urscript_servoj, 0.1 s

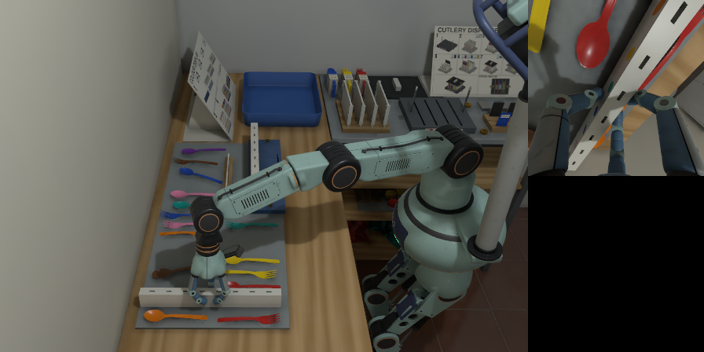R joints -21 72 29 13 70 -74, 653 315 892, -1 26 -97, -1 97 26, 27, tips 0 -27 146, 15 11 143, -14 11 143. Torso joints 303. Base. Camera 530 1086 1973, -1 -76 -65, -100 0 2
servoj([-0.3585, 1.2569, 0.4987, 0.2257, 1.2143, -1.2948])
rq_move(207)
set_thumb([0.000, -0.027, 0.146])
set_index([0.015, 0.011, 0.143])
set_middle([-0.014, 0.011, 0.143])
set_torso([0.303])
set_base([0.000, 0.000, 0.0000])

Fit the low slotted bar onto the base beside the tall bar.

servoj([-0.3588, 1.2371, 0.5078, 0.2254, 1.2237, -1.2924])
rq_move(238)
set_thumb([0.000, -0.015, 0.142])
set_index([0.009, 0.005, 0.140])
set_middle([-0.008, 0.004, 0.140])
